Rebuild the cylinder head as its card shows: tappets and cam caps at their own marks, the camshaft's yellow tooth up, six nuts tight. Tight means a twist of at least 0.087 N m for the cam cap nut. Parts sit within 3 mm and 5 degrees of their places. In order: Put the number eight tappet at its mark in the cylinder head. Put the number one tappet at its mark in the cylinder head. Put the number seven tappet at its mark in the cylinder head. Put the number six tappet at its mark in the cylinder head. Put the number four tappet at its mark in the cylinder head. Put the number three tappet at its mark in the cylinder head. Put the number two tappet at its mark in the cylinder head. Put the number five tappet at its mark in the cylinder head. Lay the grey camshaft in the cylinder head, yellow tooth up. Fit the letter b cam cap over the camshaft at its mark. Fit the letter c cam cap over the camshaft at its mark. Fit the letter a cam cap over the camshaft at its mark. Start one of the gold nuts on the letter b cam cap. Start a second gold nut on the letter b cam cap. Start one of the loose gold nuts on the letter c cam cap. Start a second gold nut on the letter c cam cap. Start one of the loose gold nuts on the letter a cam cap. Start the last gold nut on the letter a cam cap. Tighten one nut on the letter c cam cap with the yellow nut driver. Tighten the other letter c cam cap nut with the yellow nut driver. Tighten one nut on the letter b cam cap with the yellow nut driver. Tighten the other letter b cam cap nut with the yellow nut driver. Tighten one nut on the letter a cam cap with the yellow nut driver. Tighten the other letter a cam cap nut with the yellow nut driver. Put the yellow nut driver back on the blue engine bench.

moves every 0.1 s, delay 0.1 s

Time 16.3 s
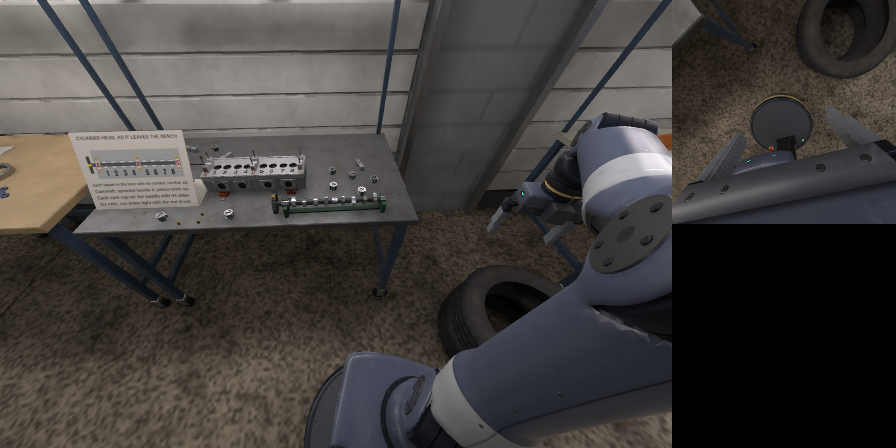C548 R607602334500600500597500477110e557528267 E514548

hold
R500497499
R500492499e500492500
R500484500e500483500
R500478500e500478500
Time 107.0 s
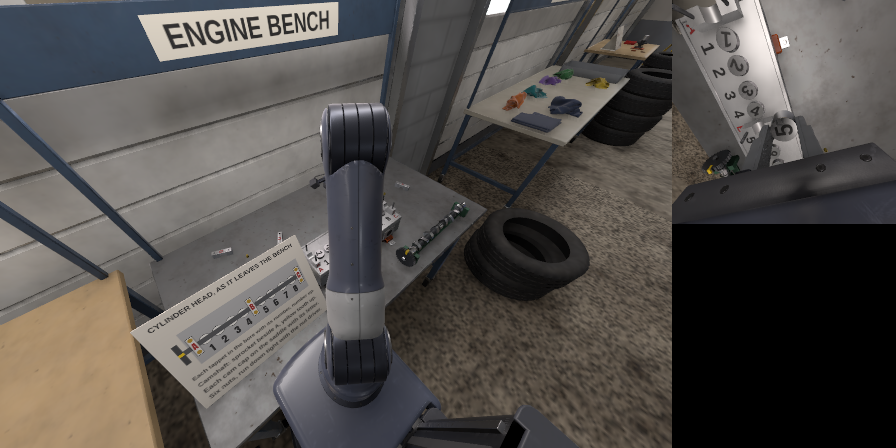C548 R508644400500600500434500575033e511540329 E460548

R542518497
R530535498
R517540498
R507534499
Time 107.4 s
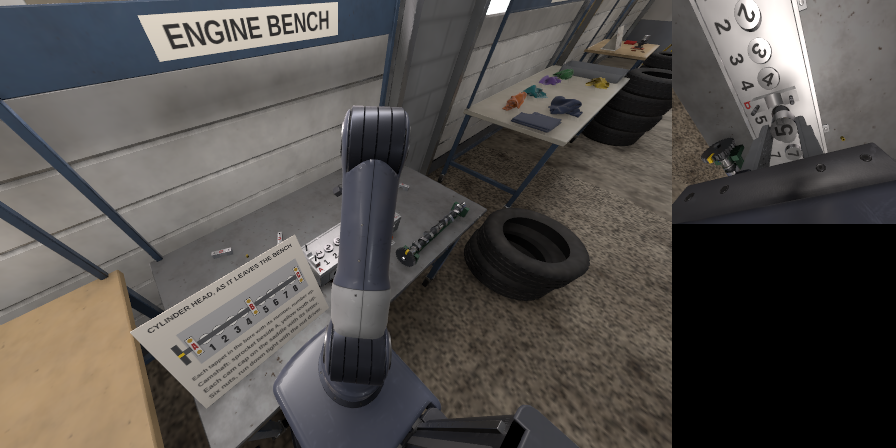C548 R522657399500600500434500575033e517544334 E460548

R502523499
R500511499
hold
hold
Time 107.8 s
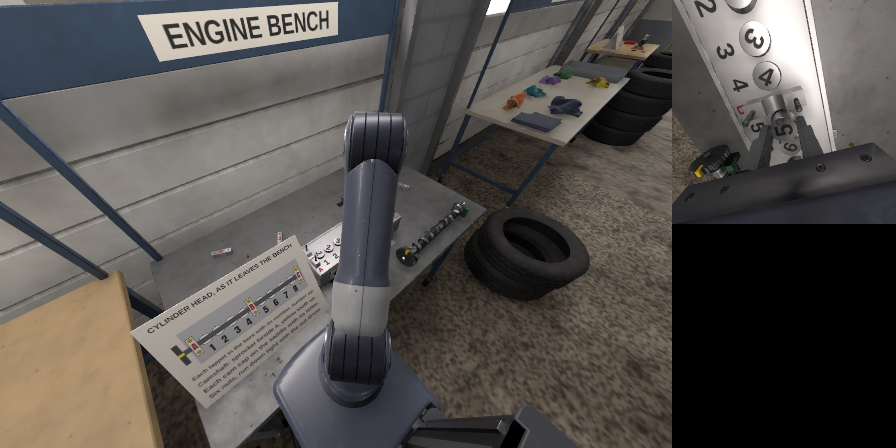C548 R522663399500600500434500575033e517547337 E460548

R500499500
hold
R501500499
R503501498
R503502499
R501502499
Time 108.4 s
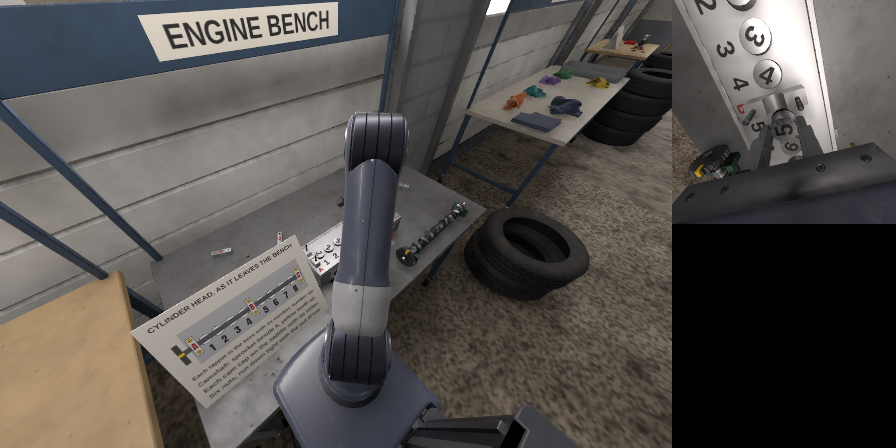C548 R523664399500600500434500575033e518547338 E460548

R500503499
R500503499
R500503500
R500503500
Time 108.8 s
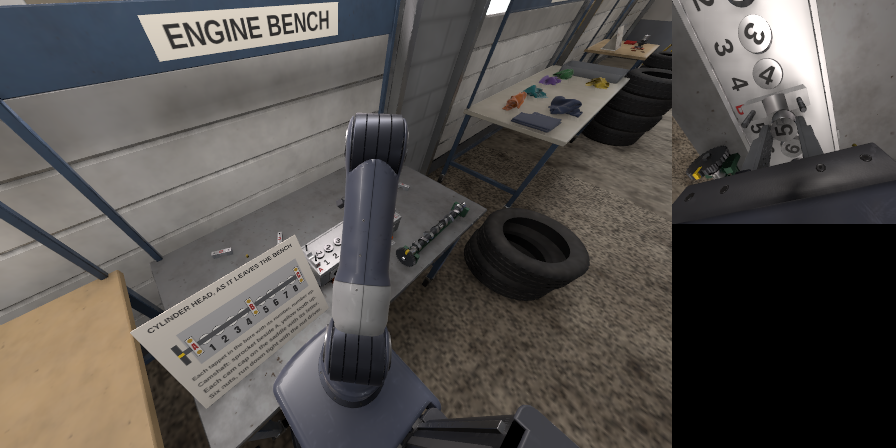C548 R523666399500600500434500575033e518548339 E460548

R500503500
R500504499
R500504499
R500504499
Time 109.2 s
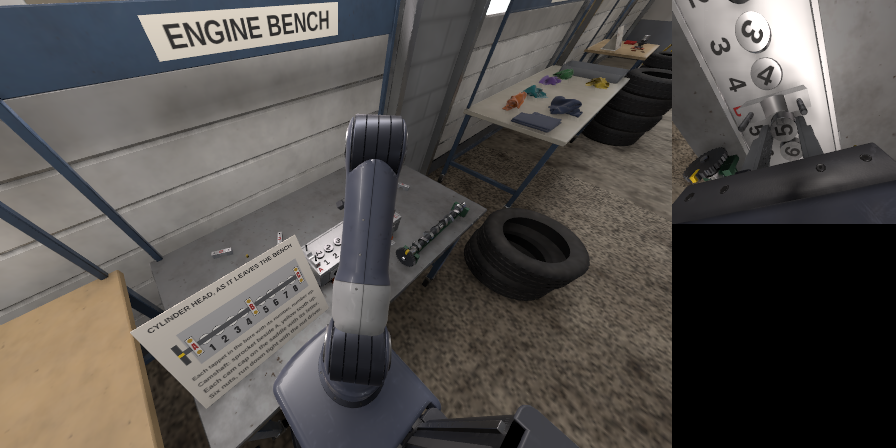C548 R523667399500600500434500575033e518549340 E460548

R500503499
R500503500
R500502500
hold
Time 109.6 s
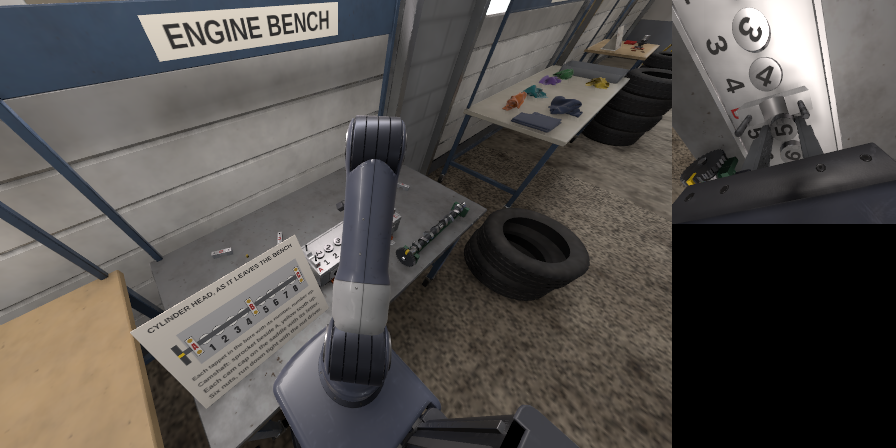C548 R523669399500600500434500575033e518549340 E460548

R500500499
hold
hold
R500500499500500500513
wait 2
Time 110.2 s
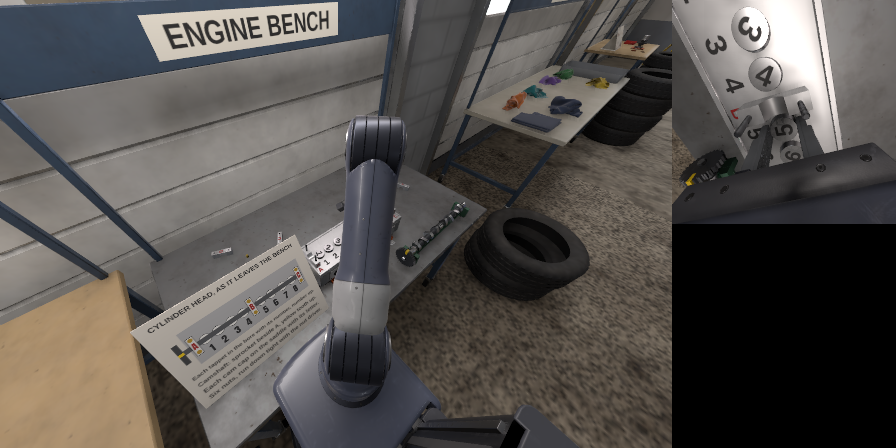C548 R523669399500600500434500575039e518550340 E460548

hold
R504492500
R510478501
R524475502499499499500
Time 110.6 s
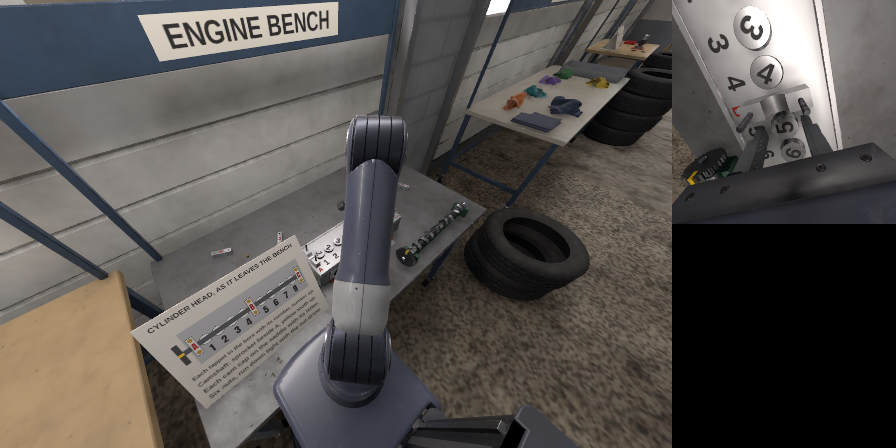C548 R525665399500600500434500575046e519548338 E460548

R541486502497499498500
R553497504496500497500
R556501505497500497500
R555502504497499497500
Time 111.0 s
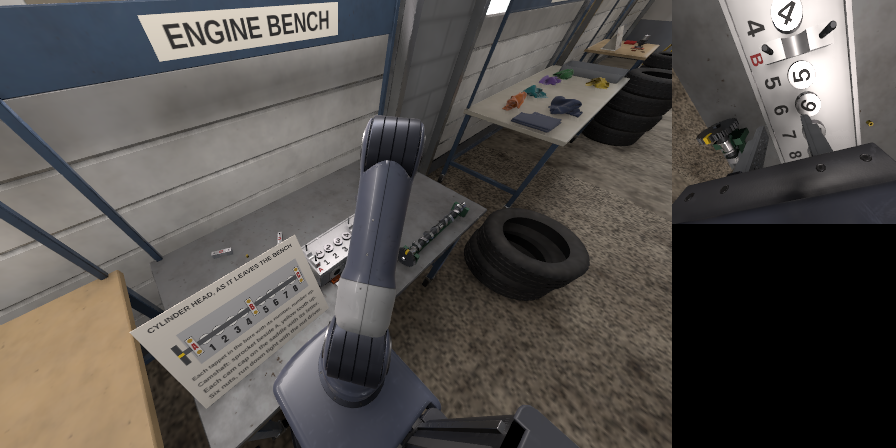C548 R543662401503600496434505575046e525549339 E460548

R557501504497499496500
R556501504497500496500
R554501504497500497500
R554502504497500497500
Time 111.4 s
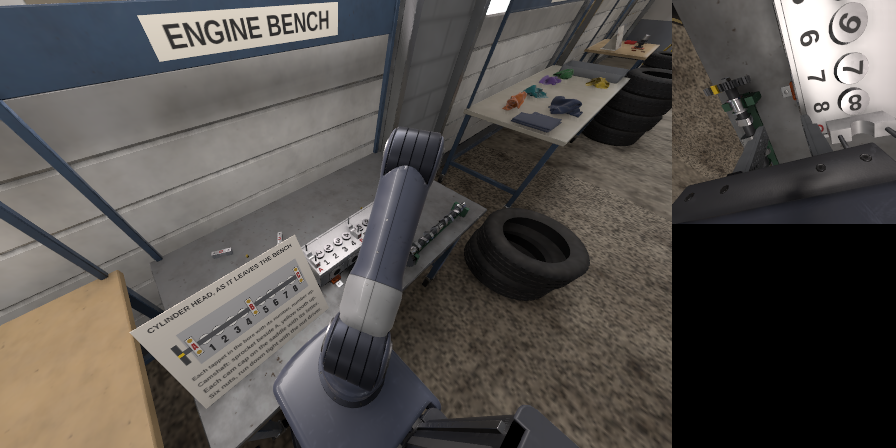C548 R570663404508599491433512574046e538558343 E460548

R556502504497499496500
R555504504497499496500
R553508505497500497500
R543516504497500497500
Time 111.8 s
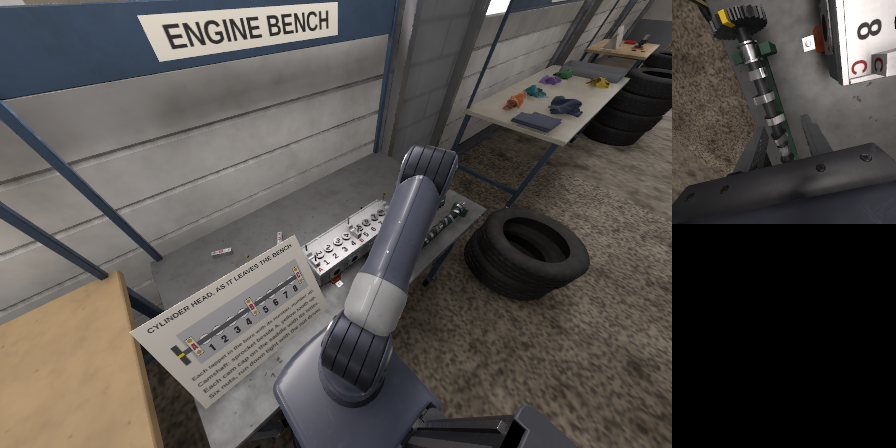C548 R594665406512598486434519573046e550570348 E460548

R523525501
R508523500
R502513500
R500503500
